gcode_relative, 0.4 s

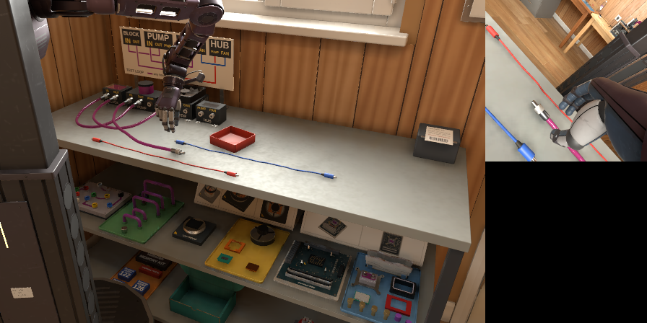R 263 -345 82, 2 -2 -100, -94 34 -3, 30, tips 13 19 104, 20 61 105, 5 61 105, -8 33 55, -18 33 50. Base. Camera -919 -447 592, 88 -8 -48, -9 -100 2

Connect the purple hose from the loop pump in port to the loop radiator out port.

G91 G1 X-17.6 Y6.8 Z-11.1 A0.5 B0.8 C-9.7 S29.7
